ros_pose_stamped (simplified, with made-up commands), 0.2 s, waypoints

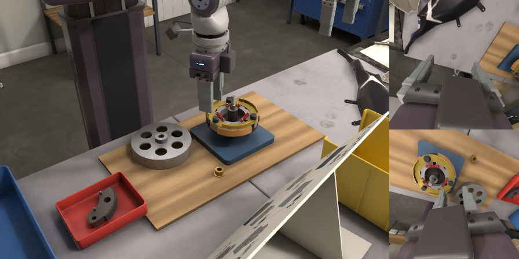R 437 -3 134, 1 1 -100, 54 -84 0, 40. L 403 400 193, 1 1 -100, 18 -98 0, 94. Base. Camera 1022 -412 596, -68 42 -60, 54 84 -2
right_pose: {position: {x: 0.4368, y: -0.0027, z: 0.1340}, orientation: {x: -0.959, y: -0.282, z: -0.006, w: 0.003}}
right_gripper: {position: 0.0399}
left_pose: {position: {x: 0.4029, y: 0.3997, z: 0.1926}, orientation: {x: -0.996, y: -0.089, z: -0.005, w: 0.003}}
left_gripper: {position: 0.0940}
base: {forward: 0.0000, left: 0.0000, turn_left: 0.000}

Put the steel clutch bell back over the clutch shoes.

right_pose: {position: {x: 0.4144, y: -0.0459, z: 0.1162}, orientation: {x: -0.959, y: -0.283, z: -0.003, w: 0.001}}
left_pose: {position: {x: 0.4033, y: 0.4000, z: 0.1924}, orientation: {x: -0.996, y: -0.089, z: -0.005, w: 0.003}}
base: {forward: 0.0000, left: 0.0001, turn_left: 0.000}
